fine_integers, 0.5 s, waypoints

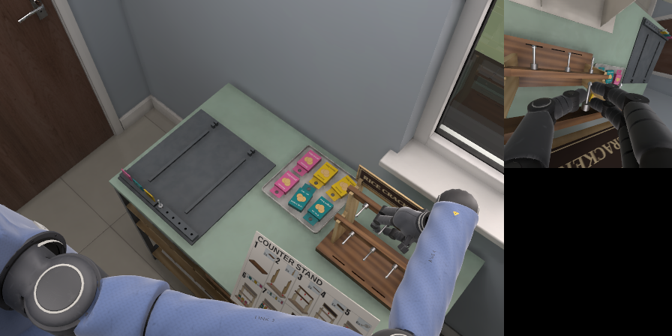R 713 -648 297, 11 49 -87, 6 87 50, 4, tips 0 -13 176, 15 14 178, -15 14 178. Base. Camera 19 -694 1620, 43 31 -85, 52 -85 -4
71283,-64807,29660,1267,29433,7791,441,0,-1270,17634,1517,1426,17780,-1517,1417,17761,0,0,0

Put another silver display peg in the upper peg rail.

71715,-64921,29661,1271,29428,7769,0,0,-619,17385,1517,825,17579,-1517,754,17505,1,-1,1
